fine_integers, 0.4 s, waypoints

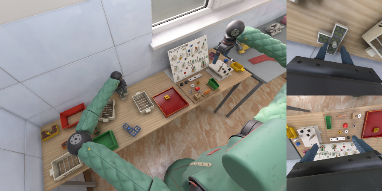R 524 -548 321, 0 0 -100, 0 100 0, 110. L 926 92 59, 13 -1 -99, 8 100 0, 42. Base. Camera 216 272 958, 50 -28 -82, -58 -81 -8
52413,-54797,32071,-3,-31398,-4,11000,92648,9230,5865,1130,30042,-59,4197,0,0,0

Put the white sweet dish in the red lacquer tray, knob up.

52398,-54800,32103,-3,-31407,8,11000,92624,9271,4461,1129,30097,-62,197,27,31,-2
